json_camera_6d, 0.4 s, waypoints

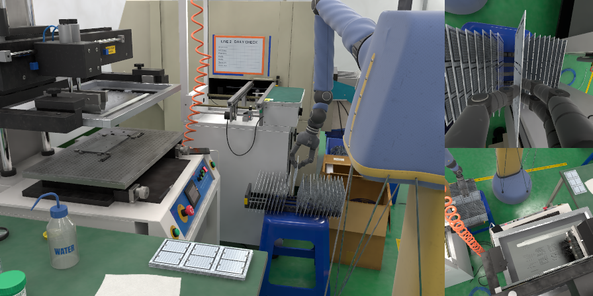R 376 81 2103, -30 88 37, -93 -35 9, 0, tips 0 -9 176, 15 9 178, -15 10 178. Camera 1413, 1 -95 -32
{"arm": {"position": [0.376, 0.081, 2.103], "rotation": [-0.207, 0.314, -0.927, -0.933, -0.349, 0.089], "gripper": 0.000, "thumb": [0.000, -0.009, 0.176], "index": [0.015, 0.009, 0.178], "middle": [-0.015, 0.010, 0.178]}}

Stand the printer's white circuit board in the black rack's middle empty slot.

{"arm": {"position": [0.364, 0.138, 2.125], "rotation": [-0.212, 0.313, -0.926, -0.937, -0.335, 0.101], "gripper": 0.000, "thumb": [0.000, 0.012, 0.165], "index": [0.015, -0.007, 0.170], "middle": [-0.015, -0.008, 0.169]}}
